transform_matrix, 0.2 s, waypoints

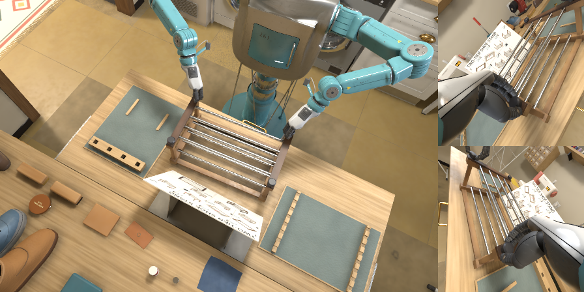R 473 -202 203, 0 0 -100, 81 59 0, 23, tips 15 28 124, 24 66 125, 7 66 125. L 477 200 206, 1 1 -100, -91 41 0, 23, tips 16 -28 124, 24 -66 125, 6 -66 125. Base. Camera 1139 114 1271, -41 -12 -90, -39 92 5
right matrix: -0.592 0.806 0.001 0.473 0.806 0.592 0.003 -0.202 0.002 0.002 -1.000 0.203; gripper: 0.023; thumb: 0.015 0.028 0.124; index: 0.024 0.066 0.125; middle: 0.007 0.066 0.125
left matrix: -0.412 -0.911 0.006 0.477 -0.911 0.412 0.007 0.200 -0.009 -0.003 -1.000 0.206; gripper: 0.023; thumb: 0.016 -0.028 0.124; index: 0.024 -0.066 0.125; middle: 0.006 -0.066 0.125
base: 0.000 0.000 0.000

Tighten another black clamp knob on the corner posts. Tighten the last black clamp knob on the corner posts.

right matrix: -0.297 0.955 0.002 0.473 0.955 0.297 0.003 -0.201 0.002 0.002 -1.000 0.203; gripper: 0.008; thumb: 0.017 0.036 0.122; index: 0.023 0.062 0.124; middle: 0.007 0.061 0.123
left matrix: -0.680 -0.733 0.008 0.478 -0.733 0.680 0.005 0.201 -0.009 -0.003 -1.000 0.206; gripper: 0.008; thumb: 0.016 -0.037 0.122; index: 0.023 -0.060 0.124; middle: 0.006 -0.063 0.124
